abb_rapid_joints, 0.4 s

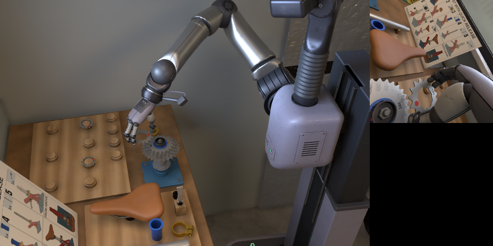R joints 144 48 42 116 -76 -37 21, 488 -87 180, 4 0 -100, 80 60 3, 59, tips 13 2 104, 20 73 105, 5 73 105, -8 35 51. Torso joints 698. Base. Camera 466 861 1044, -8 -75 -65, -99 12 -1
MoveAbsJ [144.0,47.6,41.6,116.3,-75.6,-37.1,21.1], vmax, fine, tool0;
g_MoveTo 58.7;
Set_thumb [12.8,1.6,104.4];
Set_index [19.6,72.7,105.0];
Set_middle [4.9,73.1,105.3];
Set_ring [-8.1,34.8,50.6];
Set_torso [698.5];
Set_base [0.0,0.0,0.0];

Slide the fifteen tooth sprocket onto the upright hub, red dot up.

MoveAbsJ [153.3,51.4,35.2,130.3,-88.3,-38.3,41.0], vmax, fine, tool0;
g_MoveTo 43.7;
Set_thumb [12.8,5.6,104.7];
Set_index [19.7,70.3,105.0];
Set_middle [4.9,71.1,105.2];
Set_ring [-8.1,34.4,50.9];
Set_torso [699.7];
